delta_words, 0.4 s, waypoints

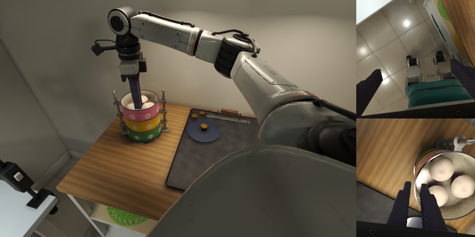R -142 343 506, 0 100 1, -11 -1 99, 18. L -250 83 20, 0 100 0, 61 0 79, 128. Base. Head -53 39. Camera 552, 0 63 77, 100 0 0

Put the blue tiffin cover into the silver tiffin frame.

R right 58 down 1 away 16 tipaway 1 cw 20 open 28 L right 0 B500500500
